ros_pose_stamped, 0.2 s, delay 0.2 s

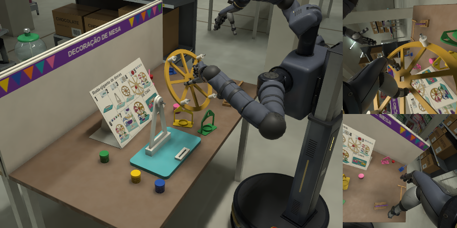R 435 82 432, -6 4 -100, 100 -1 -6, 96, tips 15 -12 123, 21 106 124, 4 106 125, -13 107 122, -28 104 102. L 362 400 304, 82 14 -55, -22 97 -7, 60, tips 16 -9 125, 20 -84 125, 9 -86 125, -10 -43 56, -22 -42 51. Base. Camera -597 1481 1049, 59 -59 -54, -70 -71 0
right_pose: {position: {x: 0.4346, y: 0.0822, z: 0.4321}, orientation: {x: -0.709, y: -0.704, z: 0.005, w: 0.034}}
right_gripper: {position: 0.0960}
right_thumb: {thumb_x: 0.0149, thumb_y: -0.0120, thumb_z: 0.1231}
right_index: {index_x: 0.0211, index_y: 0.1057, index_z: 0.1242}
right_middle: {middle_x: 0.0039, middle_y: 0.1063, middle_z: 0.1253}
right_ring: {ring_x: -0.0126, ring_y: 0.1067, ring_z: 0.1216}
right_little: {little_x: -0.0282, little_y: 0.1044, little_z: 0.1022}
left_pose: {position: {x: 0.3625, y: 0.4002, z: 0.3043}, orientation: {x: -0.114, y: 0.874, z: 0.021, w: 0.473}}
left_gripper: {position: 0.0604}
left_thumb: {thumb_x: 0.0161, thumb_y: -0.0095, thumb_z: 0.1245}
left_index: {index_x: 0.0201, index_y: -0.0835, index_z: 0.1254}
left_middle: {middle_x: 0.0094, middle_y: -0.0862, middle_z: 0.1253}
left_ring: {ring_x: -0.0104, ring_y: -0.0427, ring_z: 0.0560}
left_little: {little_x: -0.0220, little_y: -0.0421, little_z: 0.0510}
base: {forward: 0.0000, left: 0.0000, turn_left: 0.000}

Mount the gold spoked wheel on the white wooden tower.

right_pose: {position: {x: 0.4347, y: 0.0820, z: 0.4322}, orientation: {x: -0.709, y: -0.704, z: 0.005, w: 0.034}}
left_pose: {position: {x: 0.3137, y: 0.4913, z: 0.2910}, orientation: {x: -0.130, y: 0.786, z: 0.021, w: 0.604}}
left_gripper: {position: 0.0450}
left_thumb: {thumb_x: 0.0161, thumb_y: -0.0309, thumb_z: 0.1215}
left_index: {index_x: 0.0231, index_y: -0.0735, index_z: 0.1244}
left_middle: {middle_x: 0.0065, middle_y: -0.0732, middle_z: 0.1233}
left_ring: {ring_x: -0.0107, ring_y: -0.0430, ring_z: 0.0562}
left_little: {little_x: -0.0214, little_y: -0.0417, little_z: 0.0511}
